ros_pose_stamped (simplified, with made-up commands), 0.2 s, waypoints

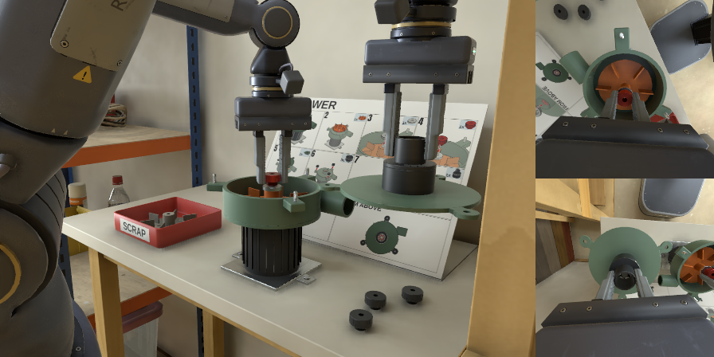R 469 -339 227, 0 0 -100, -20 98 0, 35. L 472 -112 157, 0 0 -100, -82 57 0, 25. Base. Camera -8 -564 304, 70 68 -23, 69 -72 0
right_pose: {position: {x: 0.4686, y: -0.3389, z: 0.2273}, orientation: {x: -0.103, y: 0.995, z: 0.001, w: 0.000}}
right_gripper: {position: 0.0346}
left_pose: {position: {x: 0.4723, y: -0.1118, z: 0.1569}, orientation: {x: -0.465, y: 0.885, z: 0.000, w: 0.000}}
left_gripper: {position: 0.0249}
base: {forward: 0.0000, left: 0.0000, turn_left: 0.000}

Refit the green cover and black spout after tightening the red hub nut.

right_pose: {position: {x: 0.4689, y: -0.3387, z: 0.2287}, orientation: {x: -0.097, y: 0.995, z: 0.000, w: 0.000}}
right_gripper: {position: 0.0248}
left_pose: {position: {x: 0.4730, y: -0.1118, z: 0.1577}, orientation: {x: -0.235, y: 0.972, z: 0.001, w: 0.000}}
left_gripper: {position: 0.0000}
base: {forward: -0.0001, left: -0.0001, turn_left: -0.001}
